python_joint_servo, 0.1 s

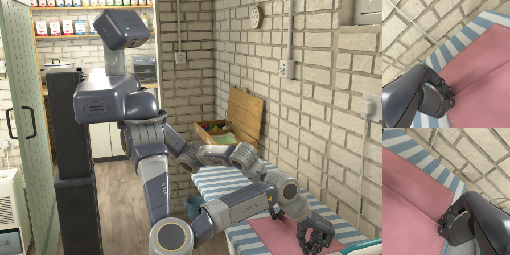R joints 81 57 -83 97 53 -64 9, 496 -365 68, -1 2 -100, 100 5 -1, 0, tips 16 30 123, 23 43 123, 6 44 124, -10 43 56, -22 42 51. L joints -25 51 -47 67 2 -87 65, 499 -167 64, 1 -2 -100, -100 2 -1, 0, tips 16 -31 123, 22 -44 124, 6 -44 123, -10 -43 56, -22 -42 51. Torso joints 568. Base. Camera -3 -1128 651, 22 94 -26, 97 -24 -3
right.servo_j([1.417, 1.000, -1.445, 1.698, 0.932, -1.112, 0.164])
right.gripper.move(0.000)
right.move_thumb(0.016, 0.030, 0.123)
right.move_index(0.023, 0.043, 0.123)
right.move_middle(0.006, 0.044, 0.124)
right.move_ring(-0.010, 0.043, 0.056)
right.move_little(-0.022, 0.042, 0.051)
left.servo_j([-0.432, 0.896, -0.826, 1.174, 0.037, -1.525, 1.132])
left.gripper.move(0.000)
left.move_thumb(0.016, -0.031, 0.123)
left.move_index(0.022, -0.044, 0.124)
left.move_middle(0.006, -0.044, 0.123)
left.move_ring(-0.010, -0.043, 0.056)
left.move_little(-0.022, -0.042, 0.051)
torso.move(0.568)
base.move(0.000, 0.000, 0.000)

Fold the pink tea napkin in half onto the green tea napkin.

right.servo_j([1.412, 1.000, -1.444, 1.697, 0.930, -1.113, 0.168])
right.move_thumb(0.018, 0.053, 0.115)
right.move_index(0.020, 0.038, 0.120)
right.move_middle(0.005, 0.038, 0.119)
right.move_ring(-0.010, 0.043, 0.057)
right.move_little(-0.021, 0.041, 0.051)
left.servo_j([-0.431, 0.891, -0.829, 1.168, 0.035, -1.519, 1.134])
left.move_thumb(0.018, -0.056, 0.114)
left.move_index(0.019, -0.034, 0.119)
left.move_middle(0.004, -0.034, 0.117)
